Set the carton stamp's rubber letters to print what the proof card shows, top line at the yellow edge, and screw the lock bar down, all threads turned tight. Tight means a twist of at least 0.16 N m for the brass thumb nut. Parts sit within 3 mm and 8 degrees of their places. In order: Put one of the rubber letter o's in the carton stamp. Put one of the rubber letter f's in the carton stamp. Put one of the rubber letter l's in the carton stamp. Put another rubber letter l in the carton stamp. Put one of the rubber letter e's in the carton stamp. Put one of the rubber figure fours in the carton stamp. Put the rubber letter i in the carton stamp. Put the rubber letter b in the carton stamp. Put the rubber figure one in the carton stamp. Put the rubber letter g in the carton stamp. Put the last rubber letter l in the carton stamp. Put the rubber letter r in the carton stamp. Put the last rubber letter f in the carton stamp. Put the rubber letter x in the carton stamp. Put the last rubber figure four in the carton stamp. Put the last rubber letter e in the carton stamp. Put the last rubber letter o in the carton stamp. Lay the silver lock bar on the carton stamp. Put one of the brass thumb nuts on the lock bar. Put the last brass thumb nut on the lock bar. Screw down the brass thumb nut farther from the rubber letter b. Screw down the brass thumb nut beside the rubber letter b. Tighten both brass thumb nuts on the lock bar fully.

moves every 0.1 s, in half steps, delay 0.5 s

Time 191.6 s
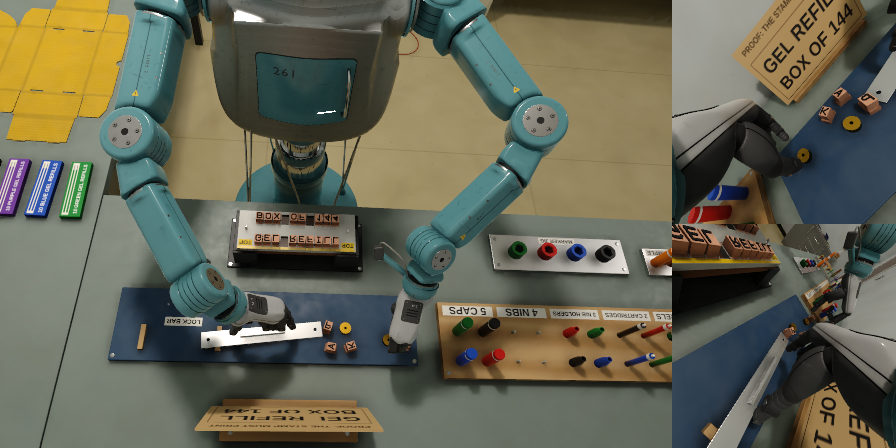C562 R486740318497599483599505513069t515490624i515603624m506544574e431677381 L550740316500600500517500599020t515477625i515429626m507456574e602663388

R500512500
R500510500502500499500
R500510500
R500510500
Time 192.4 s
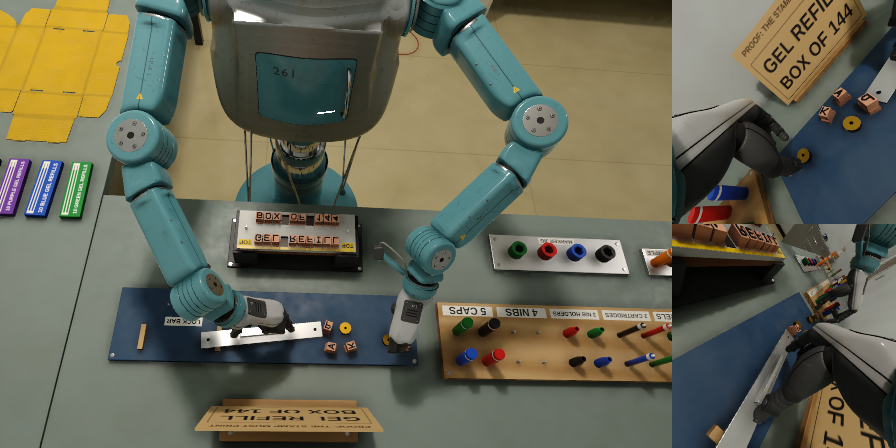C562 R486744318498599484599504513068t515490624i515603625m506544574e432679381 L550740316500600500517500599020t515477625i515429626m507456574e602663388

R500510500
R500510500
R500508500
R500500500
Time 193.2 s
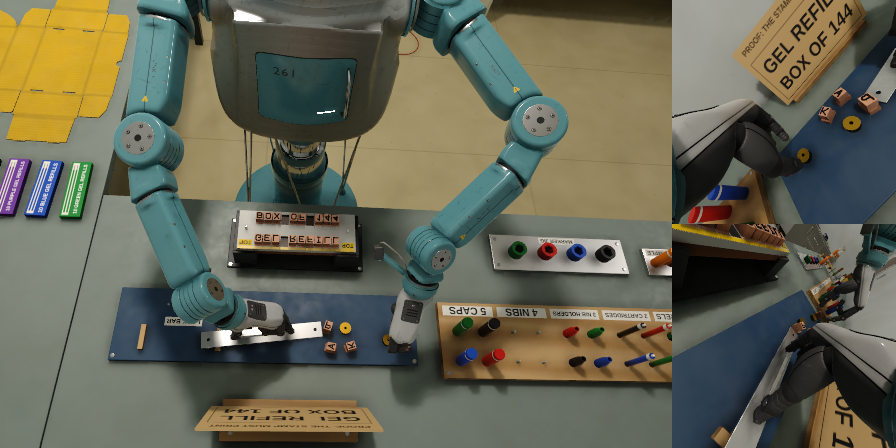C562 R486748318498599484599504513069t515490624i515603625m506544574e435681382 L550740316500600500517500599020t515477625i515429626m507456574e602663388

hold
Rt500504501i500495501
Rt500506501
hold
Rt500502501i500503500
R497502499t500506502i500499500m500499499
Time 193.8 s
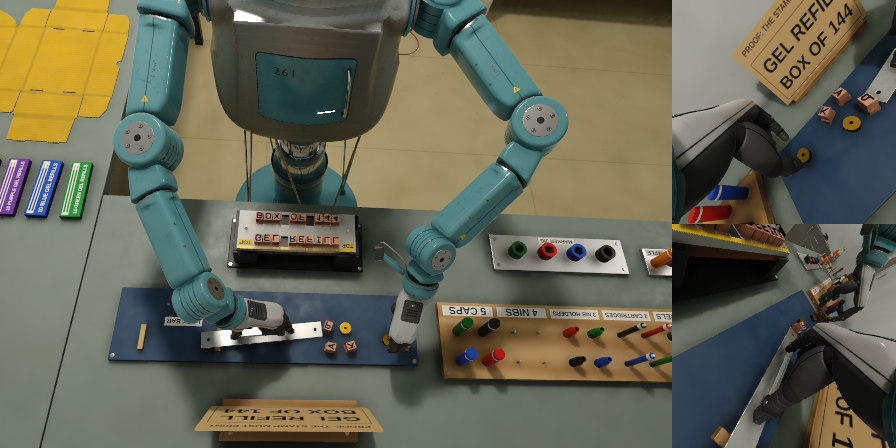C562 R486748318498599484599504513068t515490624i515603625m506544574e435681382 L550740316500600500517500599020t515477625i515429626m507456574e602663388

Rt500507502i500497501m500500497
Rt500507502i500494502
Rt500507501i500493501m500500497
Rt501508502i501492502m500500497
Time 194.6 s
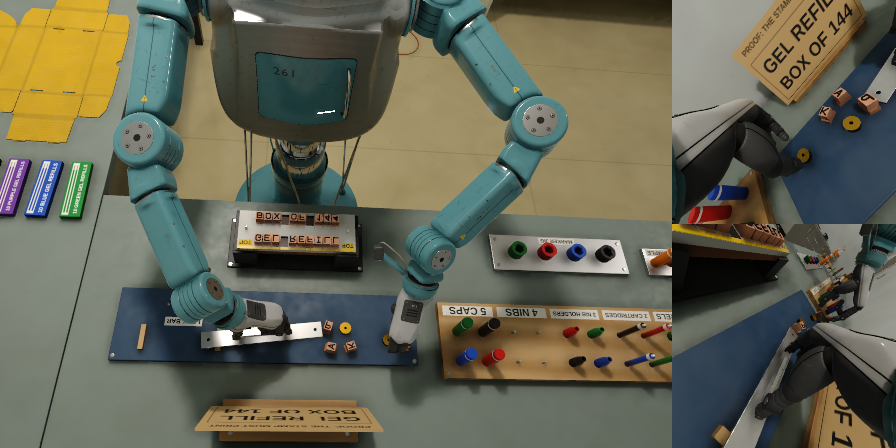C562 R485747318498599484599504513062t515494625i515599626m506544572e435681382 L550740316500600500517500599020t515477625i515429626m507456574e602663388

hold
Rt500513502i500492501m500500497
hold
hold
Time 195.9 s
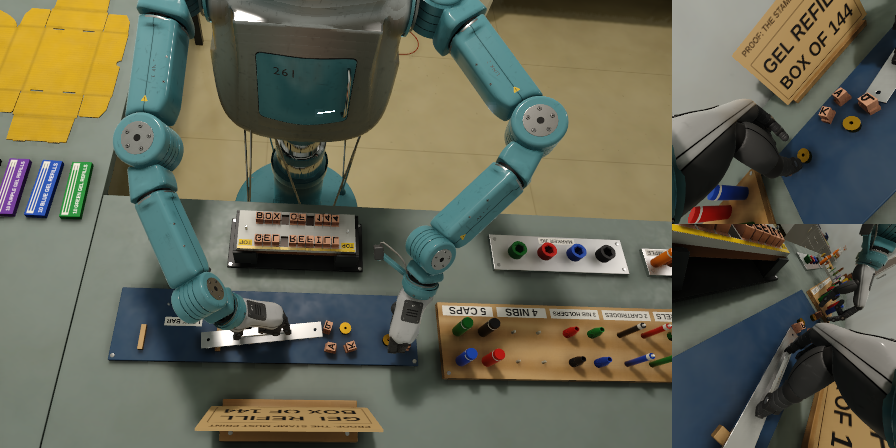C562 R485747318498599484599504513061t515495625i515597626m507545563e435681382 L550740316500600500517500599020t515477625i515429626m507456574e602663388

R502492499
R500492500
R500492500
R500494500
R500494500
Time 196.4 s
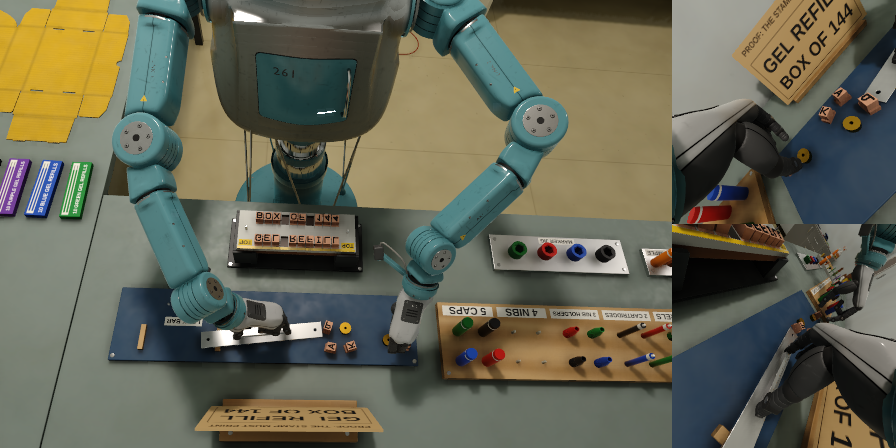C562 R486747318498599484599504513060t515496625i515597626m507545563e434681381 L550740316500600500517500599020t515477625i515429626m507456574e602663388

R500494500
hold
hold
hold
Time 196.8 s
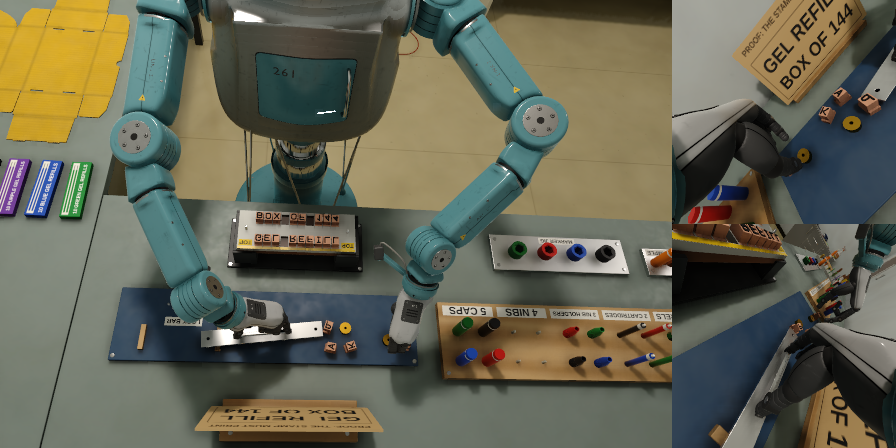C562 R486745318498599484599504513060t515496625i515597626m507545563e434680381 L550740316500600500517500599020t515477625i515429626m507456574e602663388

R500492500
R500482500
R498464501
R498446501
R499430509504502499500t499511501i501489502
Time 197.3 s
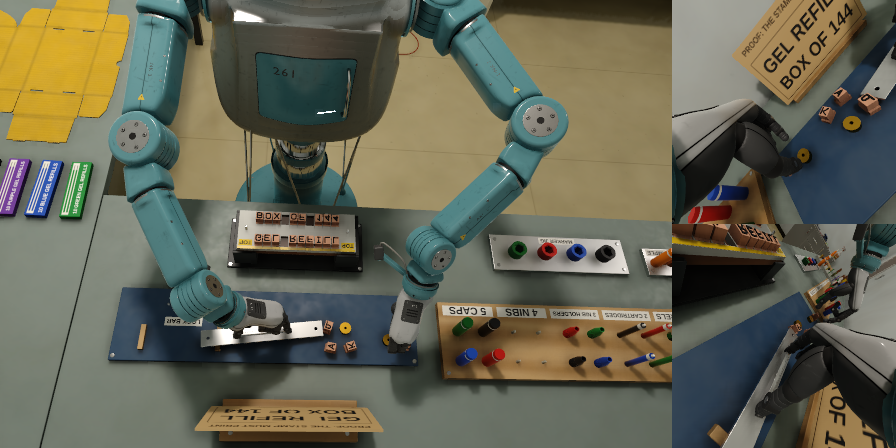C562 R486745318498599484599504513060t515496625i515597626m507545563e433680381 L550740316500600500517500599020t515477625i515429626m507456574e602663388

R503426520506502500500
R511436541510504498500e458470500
R518452562512506498500
R521474575512506498500
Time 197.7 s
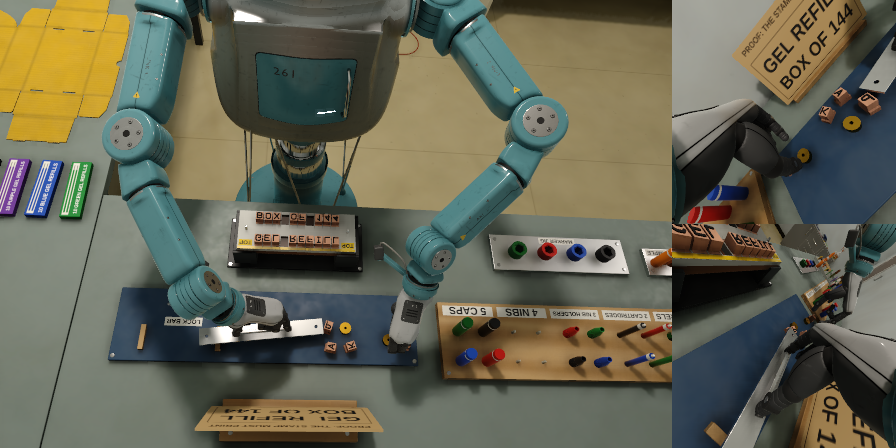C562 R485739318498599484599504513060t515496625i515597626m507545563e431678381 L550740316500600500517500599020t515477625i515429626m507456574e602663388

R522490579513506500500
R525500580513506500500
R527500580512506498500
R526500582514504497500e476500511
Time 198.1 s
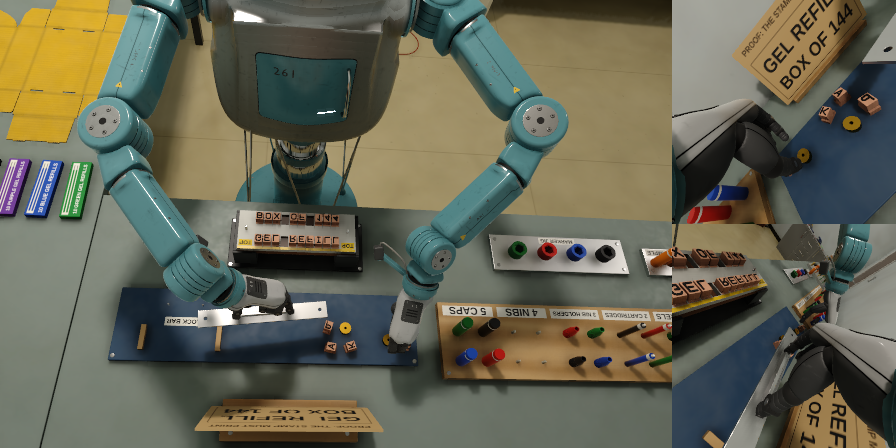C562 R487725325499599489599503511060t514496625i515597626m507545563e424672381 L550740316500600500517500599020t515477625i515429626m507456574e602663388

R526500582514504497500t501511502e480498509
R524500578512506498500e482500509
R524500577510506498500
R519502563508504499500
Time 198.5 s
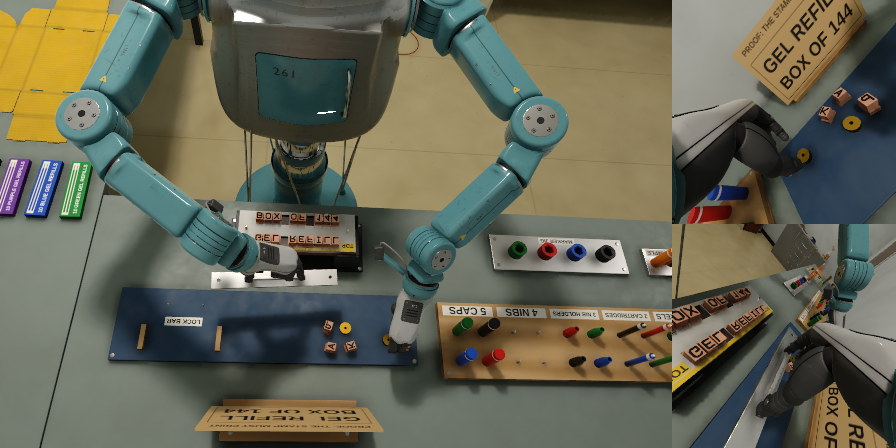C562 R492723341499600497600502506060t514496625i515597626m507545563e415672383 L550740316500600500517500599020t515477625i515429626m507456574e602663388

R516506550506502498500
R512510534
R508512523
R504510511
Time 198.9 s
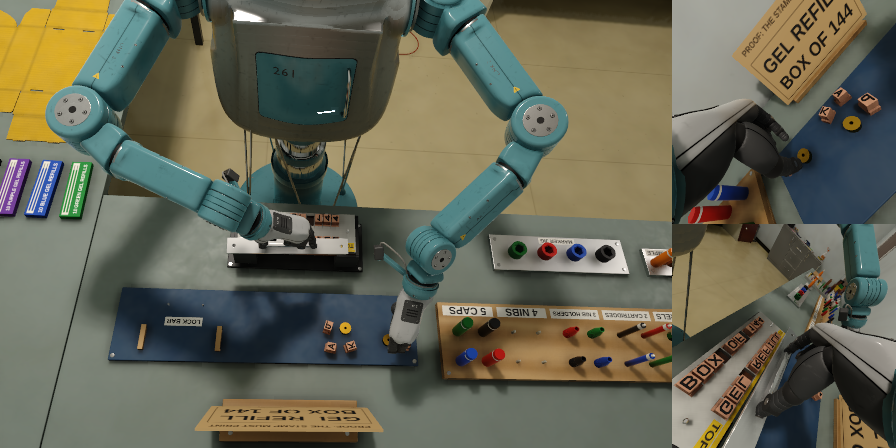C562 R497723359500600505600500502060t515495625i515597626m507545563e410672385 L550740316500600500517500599020t515477625i515429626m507456574e602663389

R502508506
hold
hold
hold
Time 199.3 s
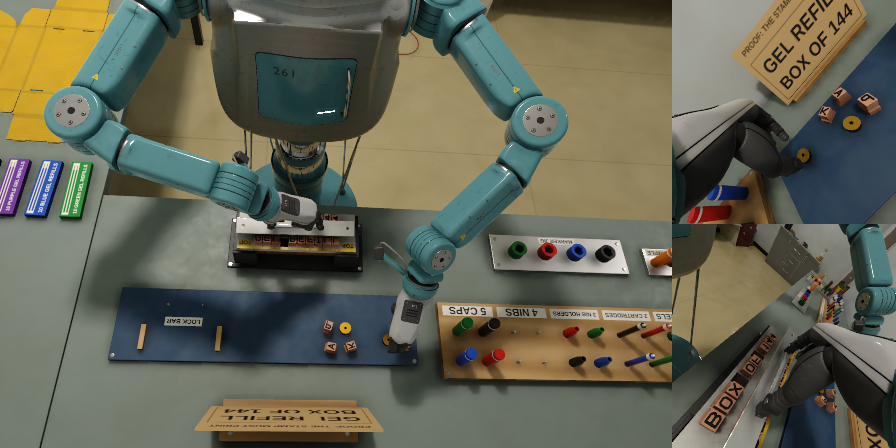C562 R500725369501600508600499500060t515496625i515597626m507545563e409673387 L550740316500600500517500599020t515477625i515429626m507456574e602663388

hold
hold
Rt502512502i500490502
hold
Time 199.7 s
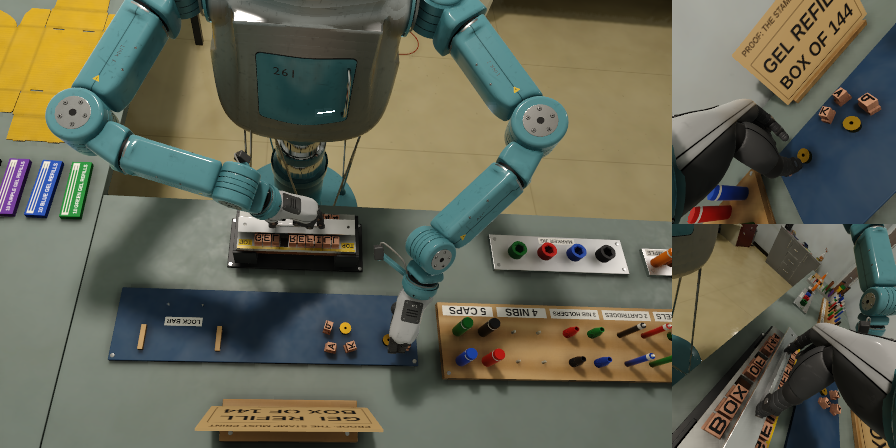C562 R501726370501600509600499501060t515496625i515597626m507545563e409674387 L550740316500600500517500599020t515477625i515429626m507456574e602663388

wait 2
R500500500503500501500
R501504502506502500500
R503506501506502500500
R501508502t499512501
R500508500
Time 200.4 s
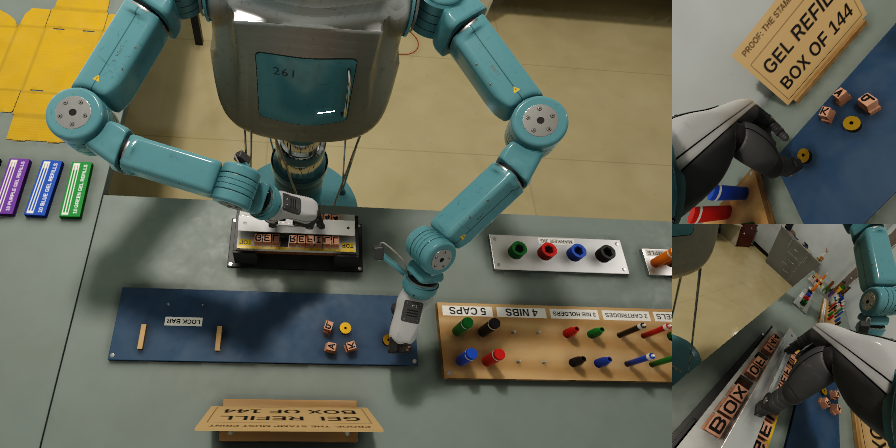C562 R501726370501600509600499501060t516496625i515597626m507545563e409674387 L550740316500600500517500599020t515477625i515429626m507456574e602663389

R499508498
R501508497
R499510498
R501508502492500501500
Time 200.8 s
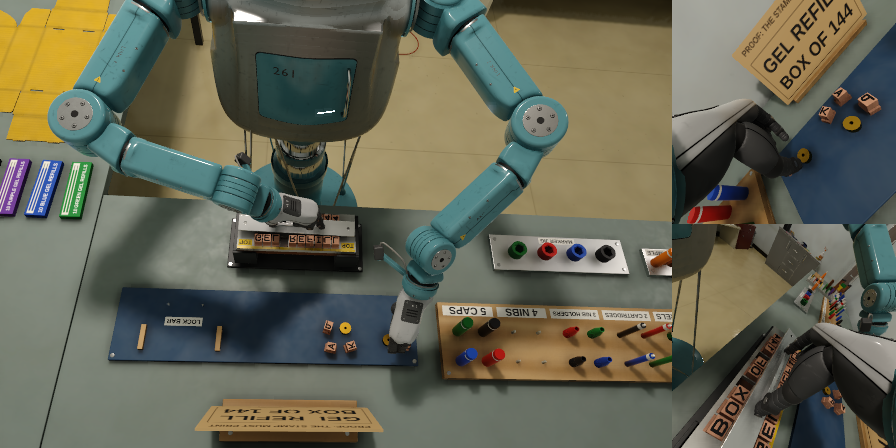C562 R501727370501599512600499500060t516496625i515597626m507545563e409675387 L550740316500600500517500599020t515477625i515429626m507456574e602663388

R500506506478500499500
R499504509468500499500
R500506511464500500500e483492506
R501506508472500499500
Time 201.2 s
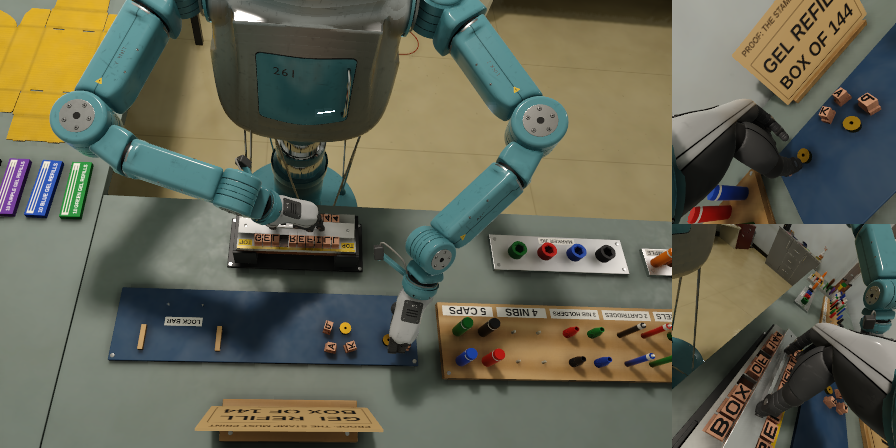C562 R501729370501599512600499500060t515496625i515597626m507545563e410676387 L550740316500600500517500599020t515477625i515429626m507456574e602663388

R499506504
R498506501496500501500
R500504500
hold
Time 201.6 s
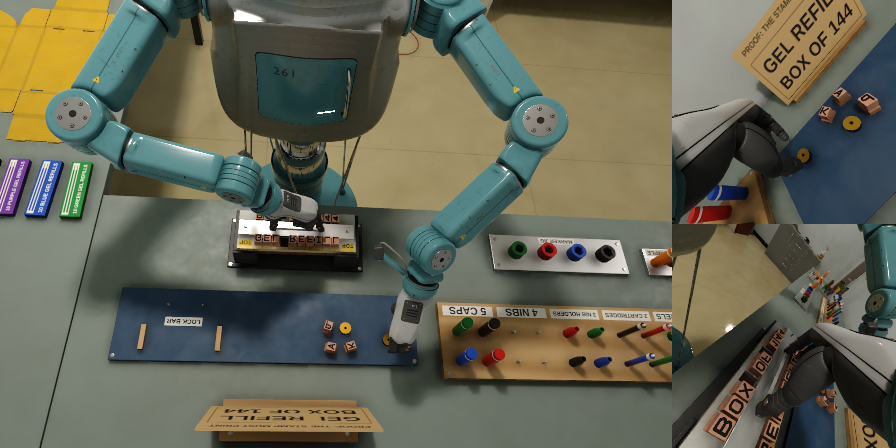C562 R501731370501600495600499500060t515496625i515597626m507545563e408676388 L550740316500600500517500599020t515477625i515429626m507456574e602663388

hold
hold
R500502500500500500500t500506501i500496501 L500510500498500501500
Rt500499500i500501500 L499522503
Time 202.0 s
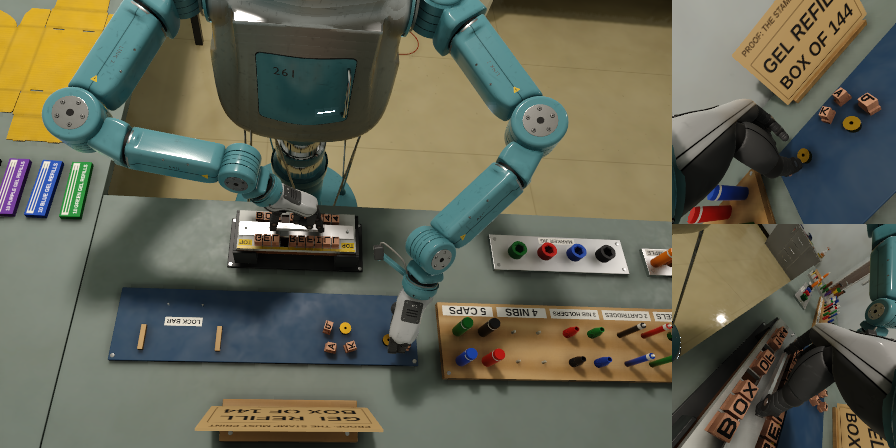C562 R501732371501599486600499500060t515496625i515597626m507545563e406676389 L550740316500600500517500599020t515477625i515429626m507456574e602663389

R500502500 L499536503498500501500
Rt500498500i500501500 L500540500t500496500i499503500
R500498500t500499500i500502499 L502536499t500494500i499506500
R500494500t500498500 L500526500t500494500i500506500
R500492500t500497499i500502499 Lt500494500i500507500
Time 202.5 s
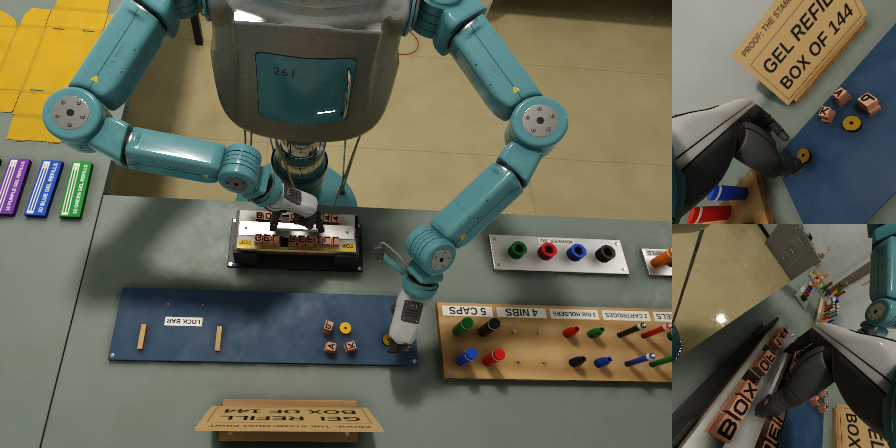C562 R501732371502599486600498500060t515495625i515597626m507545563e406676389 L550740316500600499517501599020t515477625i515429626m507456574e602664389

R500490500t500503500i500498500m500499511 L498504501t500495500i501507500
R499486498t500510500i500492500 L500504500t500495500i500506500
R499484498t500513500i500487500 Lt501496499i501504499
R499482498t500511500i500489500 Lt501492497i501507497m500500499
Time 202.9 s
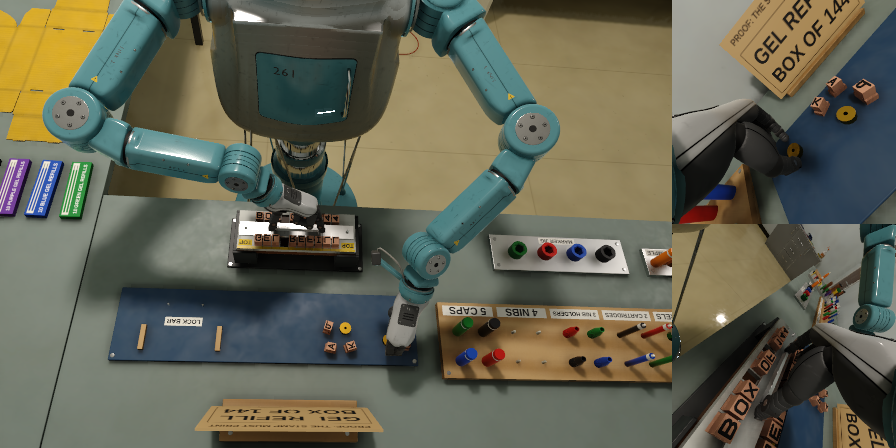C562 R501732371501599486600499500064t515493624i515598626m507545563e406676389 L550748316500600498517502599016t515475625i515431626m507456574e601668389

R501480497t500511500i500489500 Lt502488496i502510496m500500497
R503476486502504499500t500513500i500488500
R505476473502508499500t500512500i500488500 L500502500m500500497
R507484459503512501500t500511500i500490500 L500494500i501510497m500500497
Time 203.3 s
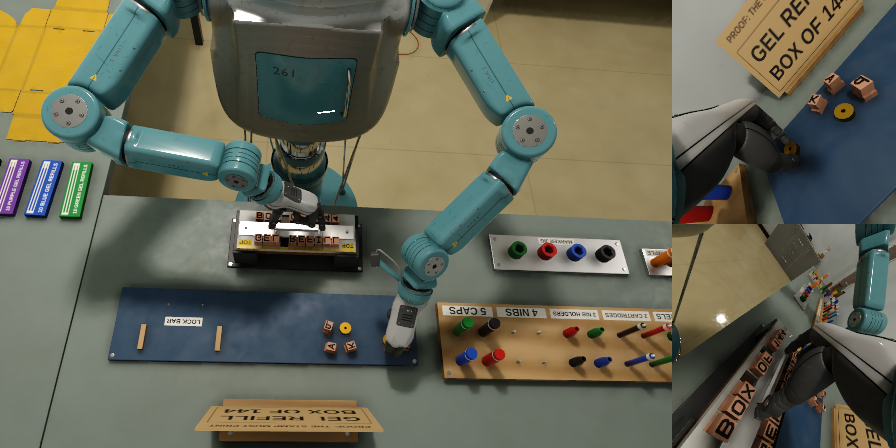C562 R501730371501599486600499500059t515495625i515596626m507543571e406675389 L550749316500600498517502599010t514471625i515437626m507456574e600669389

R507494455503516501500t500509500i500495500 L500484500m500500497
R506500453504520501500t501500500i500497500 L500466500m500500497
R506502453504522499500t501504499i501492499m500500498 L500448500e511466500
R507504455504520499500t500502500i500499500m500500501 L498432505500496500500m500500497e516458503
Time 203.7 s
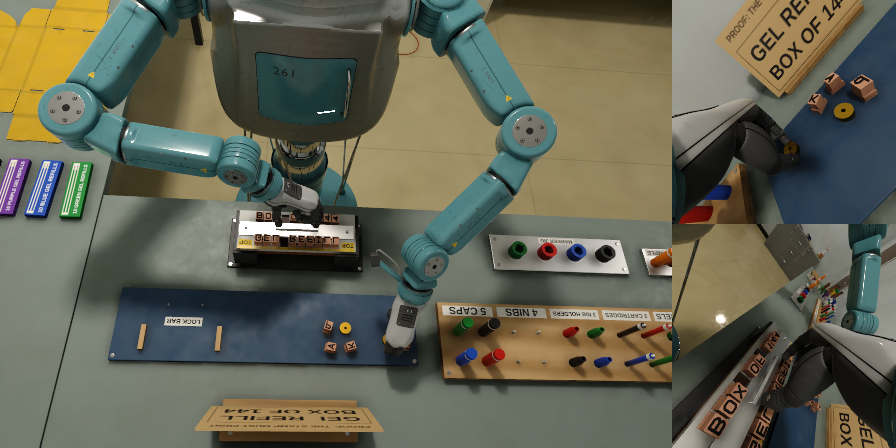C562 R501726370501599486600498499038t515510624i515581625m507544574e406673388 L550749317500600498517502599009t515470624i516438625m507456571e600669389

R507504455504520499500t500504500i500497500m500500501 L496424512500492500500e517458505
R506506453504520501500t500501500i500503500 L488428530500490500500
R506506453502520499500 L480438545500488500500m500500497
R507508455502520499500i500502500 L476458562500486500500
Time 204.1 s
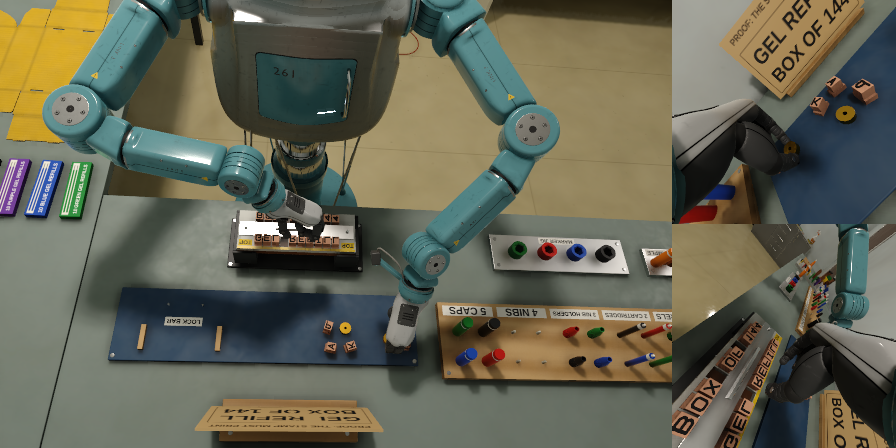C562 R502724361499599489599499488022t515521625i515572625m507544574e409672386 L550746317500600498517502599009t515470624i515438625m507456568e601668389

R507508455504522499500 L470476570500484500500
R507510455504522499500e524498491 L469490577502486499500e500496500
R507512455504520499500 L467498578502486499500e494500496
R507512455504520499500 L467500578502486499500e491504493
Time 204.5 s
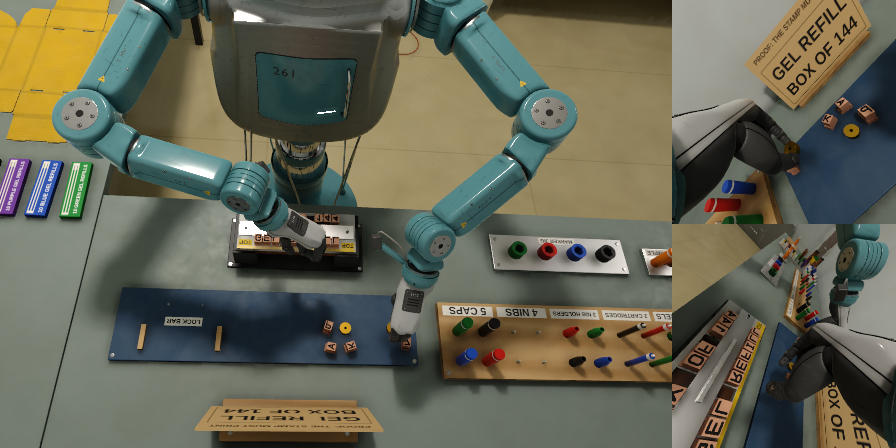C562 R504724351498600492596499473018t515523624i515569625m507544574e413672384 L549731320500600498512502599009t515470624i515438625m507456565e605659390

R505514456504520499500 L467502578502486499500e485508488
R505514456501520497500 L467502578500486500500e482506485
R505514456501520497500 L467502578500486500500
R505514456501520497500 L468500576502486499500
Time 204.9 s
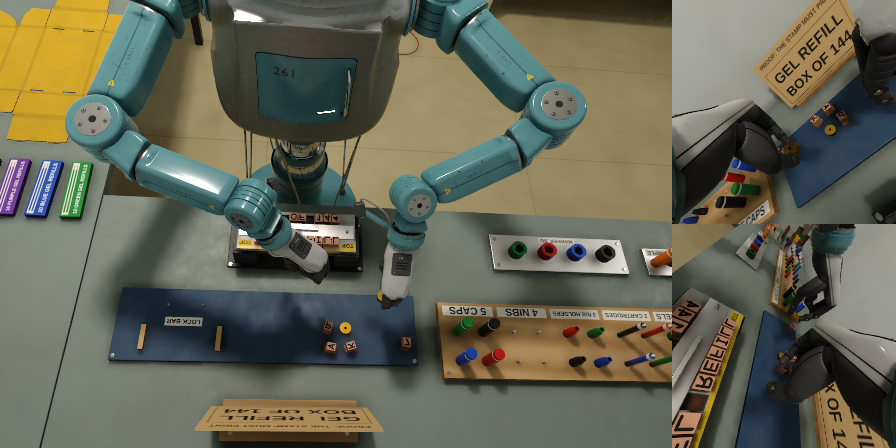C562 R505726342498600495591500459020t515523624i516571625m507544574e418673383 L543725334500600498502502600009t515470624i515438625m507456563e607657392

R508514457502516499500 L471500572502488499500
R506512464502510499500 L476504562502492499500
R504508475 L481508547500496500500
R502504487 L486510533e478510491
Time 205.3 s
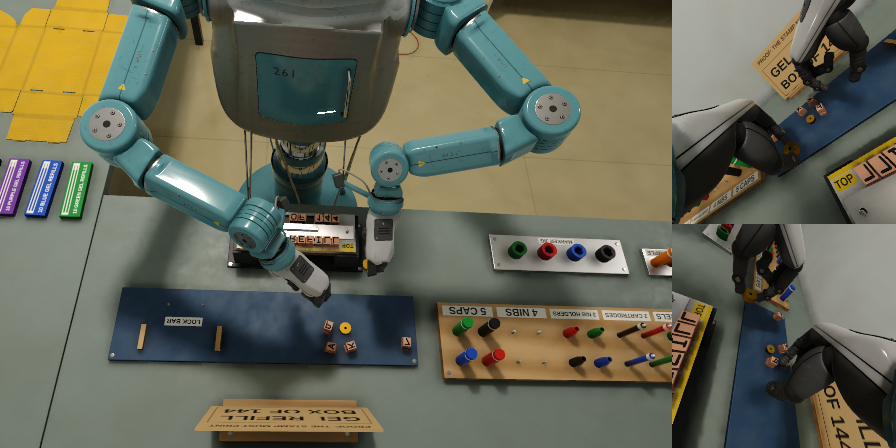C562 R507729332499600498584500446020t515523624i516571625m507544574e424674381 L536725350500600498491502600009t515470624i515438625m507456563e604659389

R501502496 L490512521
L495510510502500499500
R498502501500502500500 L498510505
hold
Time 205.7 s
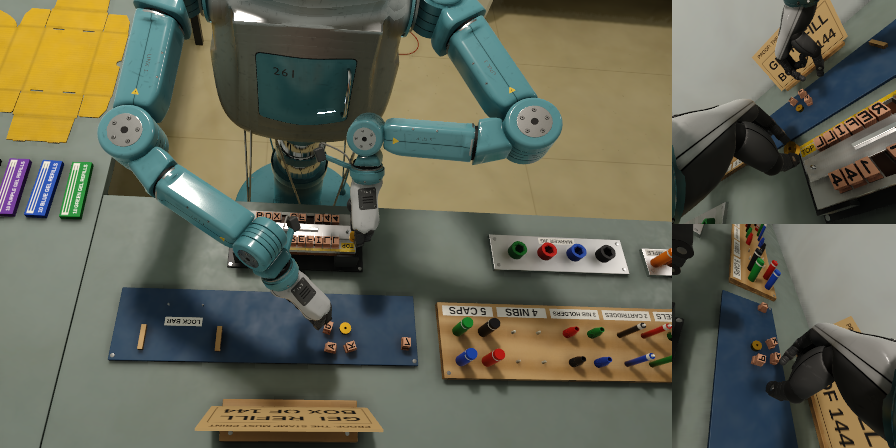C562 R508732324500600501577501437020t515523624i516571625m507544574e431675380 L530725366500600498483502599009t515470624i515438625m507456563e597663386

R500500500
hold
hold
hold
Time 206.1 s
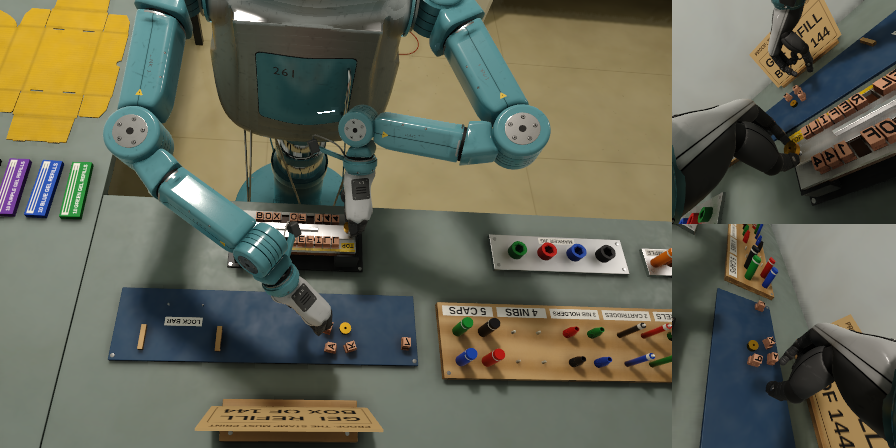C562 R508733322500600500577500436020t515523624i516571625m507544574e432676380 L528727371501600498482502598009t515470624i515438625m507456563e594665384

hold
L499502498
L499506498
L500508500
L500510500498500501500
L500510500
L500510500
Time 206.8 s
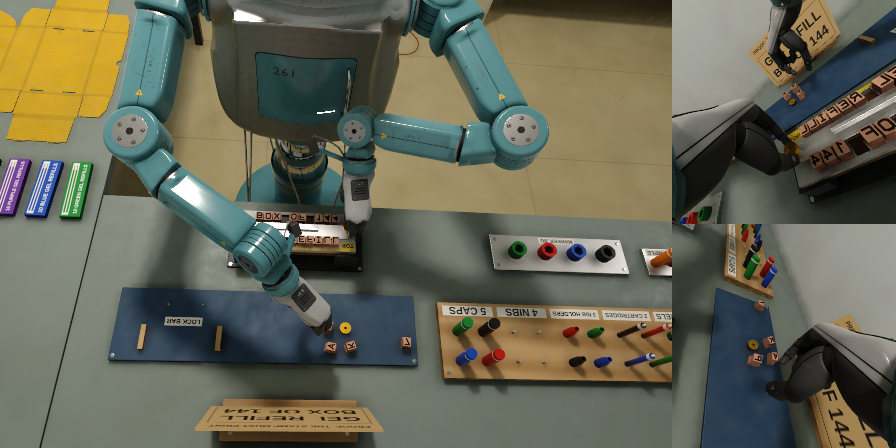C562 R508733322500600500577500436020t515523624i516571625m507544574e432676380 L528728371501600498482502598009t515470624i515438625m507456563e594665384

L500508500
L500506500
hold
L500502500
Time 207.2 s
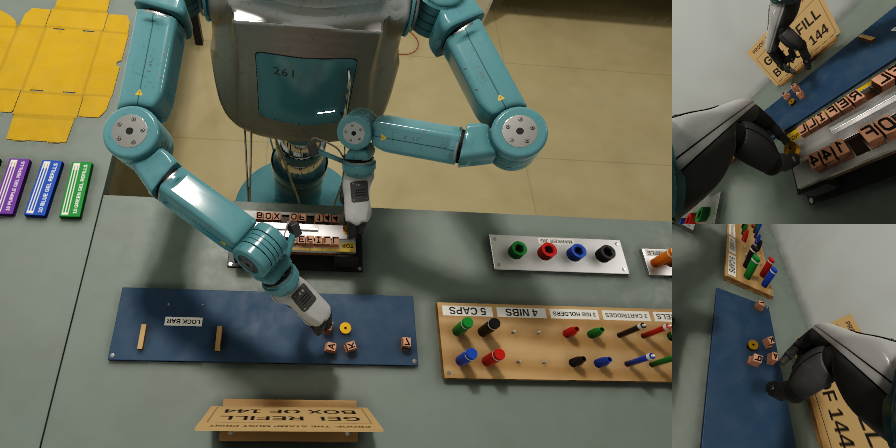C562 R508733322500600500577500436020t515523624i516571625m507544574e432676380 L528730370501600498482502598009t515470624i515438625m507456563e593666384

hold
hold
R513504500
R528510501
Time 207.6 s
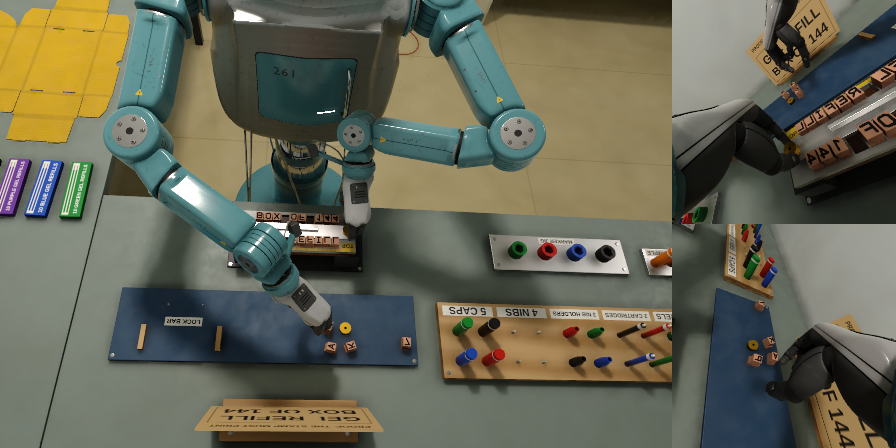C562 R508733322500600500577500436020t515523624i516571625m507544574e432676380 L528731370500600497482503598009t515470624i515438625m507456563e593667385

R553520500
R570526500
R573526501
R561522499
R542516500
R525510499
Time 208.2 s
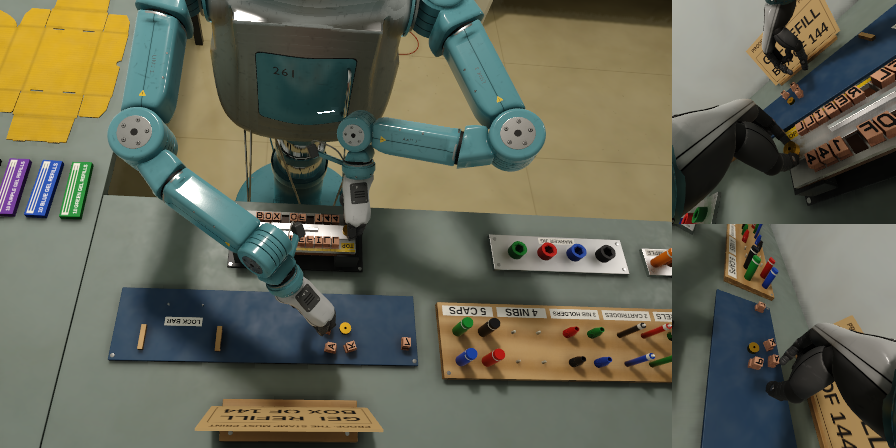C562 R511733322500600500577500436020t515523624i516571625m507544574e435676380 L528731370500600497482503598009t515470624i515438625m507456563e593667385

R511504500
hold
hold
hold
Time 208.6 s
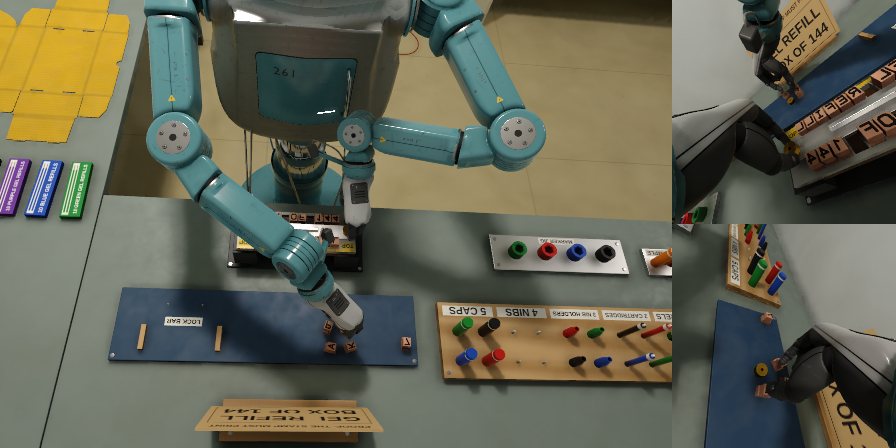C562 R525739322500600501577500436020t515523624i516571625m507544574e450678381 L528731371500600497482503598009t515470624i515438625m507456563e593667385

hold
R500510500497500499500
R500522500
R498536501497500499500
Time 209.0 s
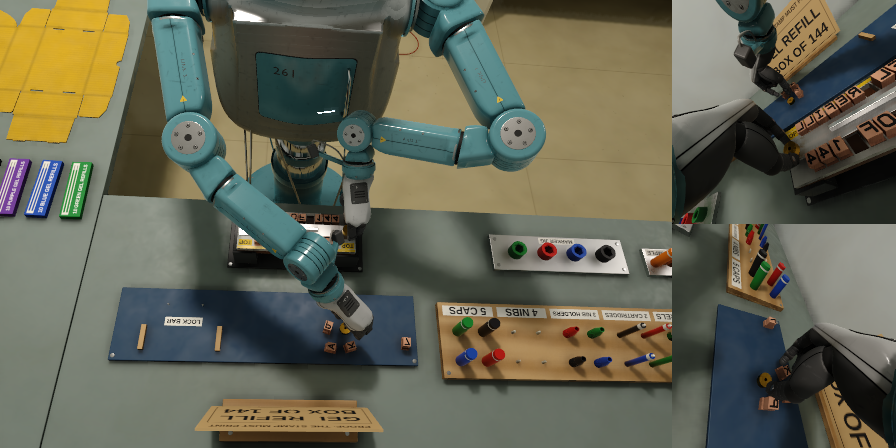C562 R528740322500600500577500436020t515523624i516571625m507544574e454679382 L528731371500600497482503598009t515470624i515438625m507456563e593667385

R501540502t500502500i500498500
R500536500t500504500i500495500
R500526500
R500514500t500504500i500495500
Ri500495500 Lt503489497m500499500
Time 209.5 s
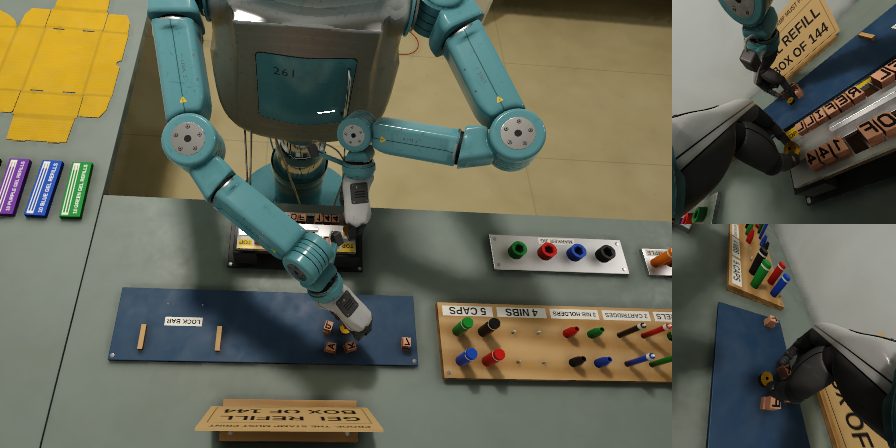C562 R528742322500600499577499436020t515523624i516571625m507544574e454680382 L528731371500600497482503598009t515470624i515438625m507456563e593667385

Rt500503500i500495500
Rt500504500i500495500
Ri500495500
Rt500502499i500497499
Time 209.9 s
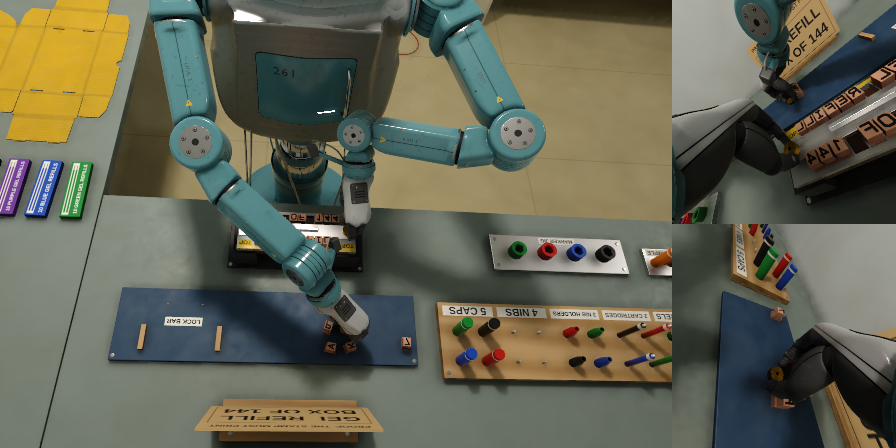C562 R528749322501600499577498436015t516526624i516567625m507544574e457684384 L528731370500600498482503598009t515470624i515438625m507456563e593667385

Rt500507499i501494498m500500498
Rt501511497i502491496m500500497
R498498501
R500488500t500512497i501491497m500500497e488488491
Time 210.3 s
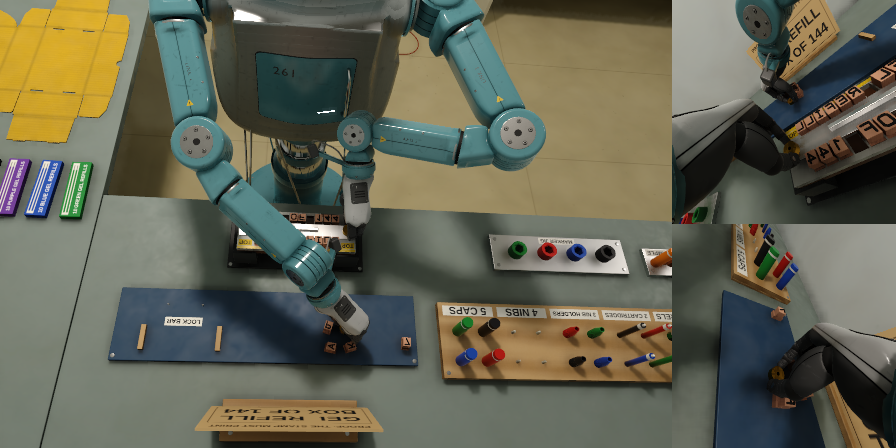C562 R528749322501600499577498436012t516527624i516563626m507544574e457684384 L528731371500600497482503598009t515470624i515438625m507455563e594667385

R499466498m500500497e483478487
R499448498499498498500t501511498m500500497
R497432503499494498500m500500497
R490424508502490499500
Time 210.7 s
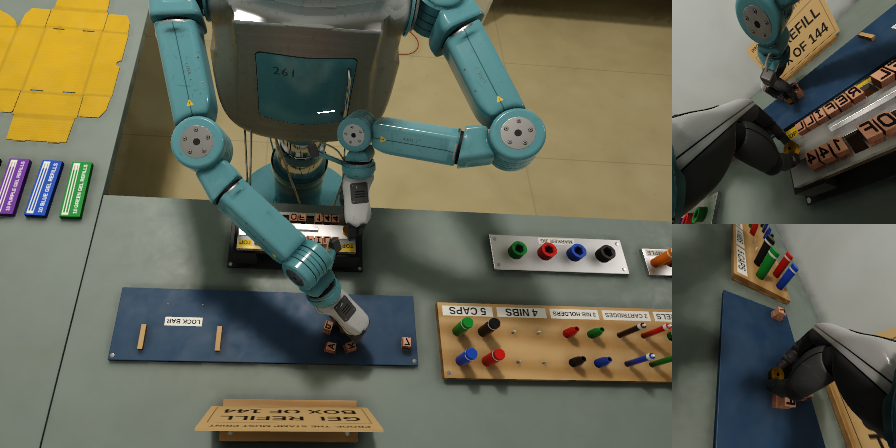C562 R528749322501600499577498436010t515527624i516560625m507544573e457684384 L528731371500600497482503598009t515470624i515438625m507455563e594667385

R479426518503484501500m500500497
R466438529500480500500
R453458540500478500500t502510497m500500497
R445472548502478499500e417488500
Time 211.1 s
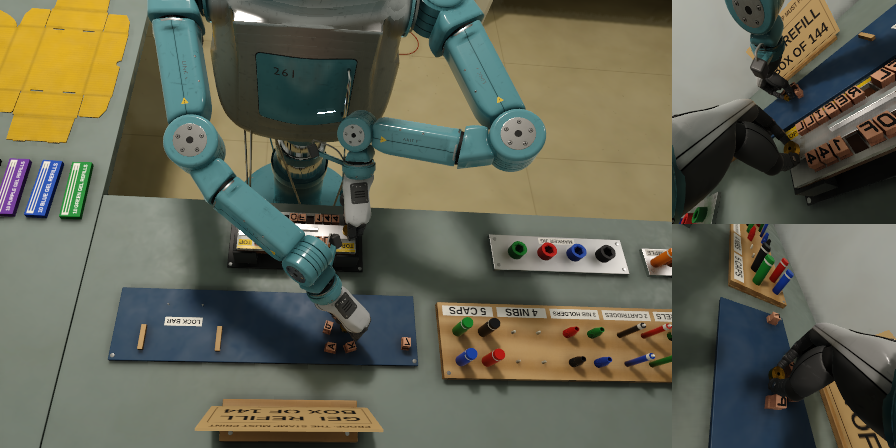C562 R528743322501600498577498436009t514528624i515561625m507544569e454680382 L528731371500600498482502598009t515470624i515438625m507455563e594667385

R441488553502478499500m500500497e419492506
R439498554502478499500
R439502554503476501500
R439502554501476502500
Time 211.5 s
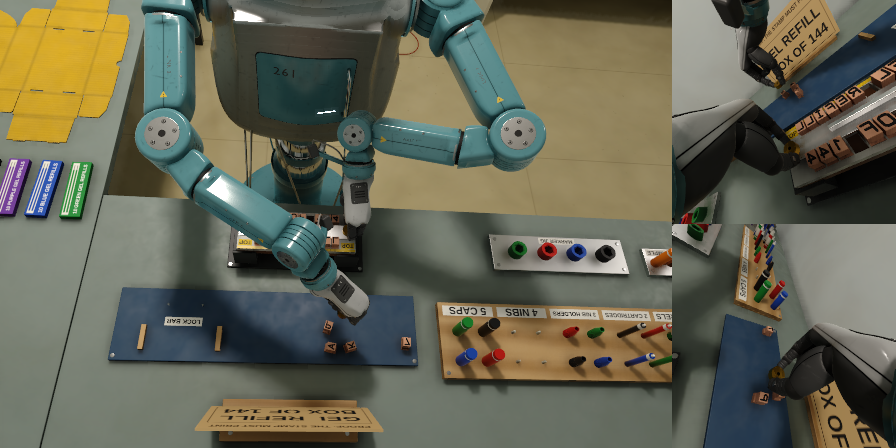C562 R524728326501600498583498445009t515528624i515561625m507544566e443675379 L528731371500600498482502598009t515470624i515438625m507455563e594667385

R441502553500478500500
R439502554502478499500
R439502554503478501500
R441502553503478501500
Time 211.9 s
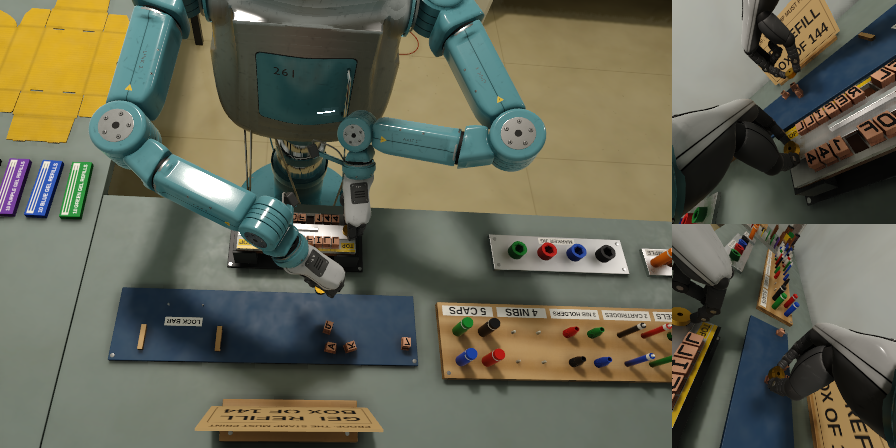C562 R512724337502600498591497458009t515529624i515561625m507544563e425673381 L528731371500600498482502598009t515470624i515438625m507455563e594667385

R441502553502478499500
R441500553500478500500
R441502553501478502500
R444502550503480501500
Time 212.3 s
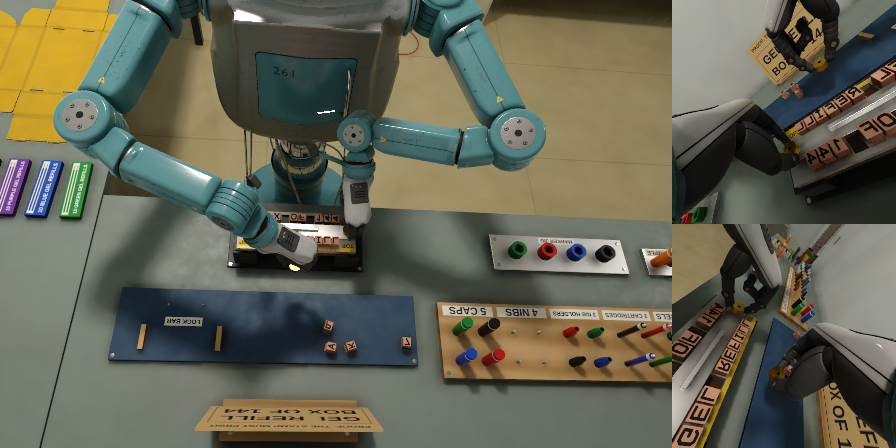C562 R499725348502600499597498474009t515529624i515561625m507544563e411674386 L528731371500600498482502598009t515470624i515438625m507455563e594667385

R453504540502488499500e458490532
R463506533502494499500
R475510524
R482512515
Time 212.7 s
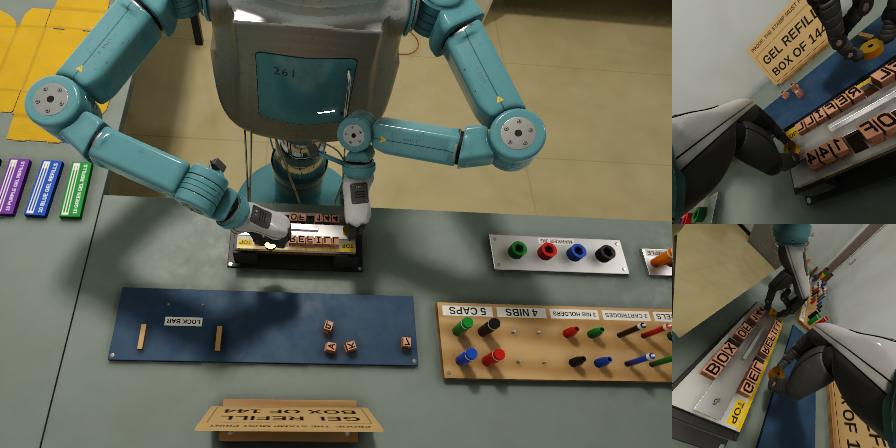C562 R486725359502600499599498490009t515529624i515561625m507544563e398674393 L528731371500600498482502598009t515470624i515438625m507455563e594667385

R490512508
R494510502
hold
hold
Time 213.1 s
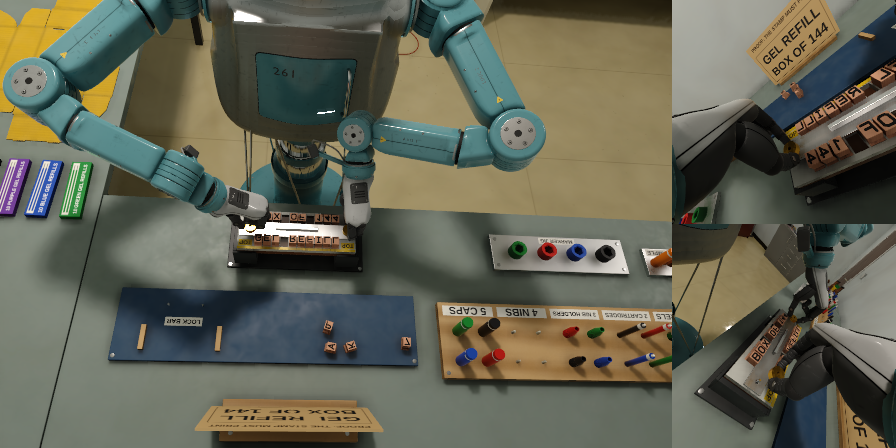C562 R476725369502600499600498500009t515529624i515561625m507544563e389673401 L528731371500600498482503598009t515470624i515438625m507455563e594667385

hold
hold
hold
R502500499
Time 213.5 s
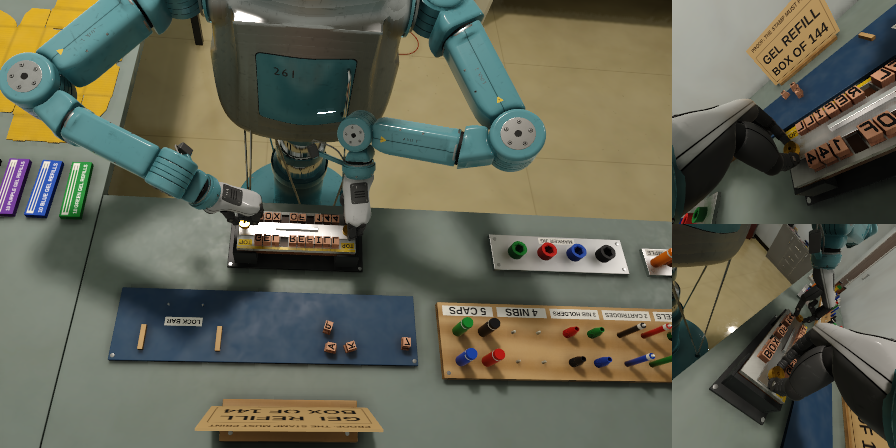C562 R474728371502600500600498500009t515529624i515561625m507544563e387673403 L528731371500600498482503598009t515470624i515438625m507455563e594667385

R504504499
R504508499
R502510499
R502510499
R500510500
R500510500
R500510500
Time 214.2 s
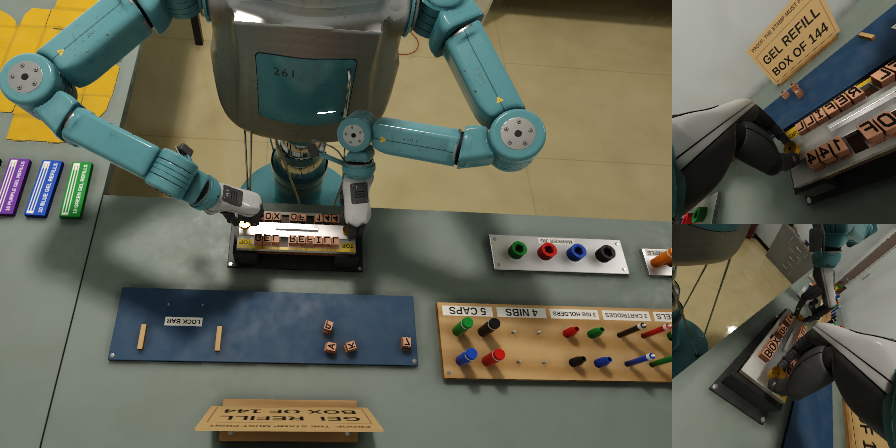C562 R474728371502600500600498500009t515529624i515561625m507544563e387673403 L528731371500600497482503598009t515470624i515438625m507455563e594667385

R500508500 Lt501489497
R500504500
R500500500 L500500500
hold
